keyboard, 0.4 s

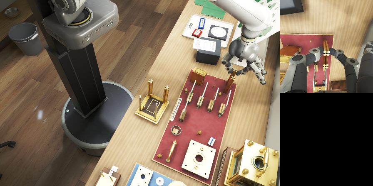R 423 767 637, 7 100 -3, 90 -8 -43, 10, tips 0 -19 176, 30 116 165, 0 15 178, -30 120 161. Base. Camera 885, -1 83 56, 100 1 0

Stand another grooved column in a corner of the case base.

> a1 r19 x10 index 0 -5 4 ring 0 -10 6
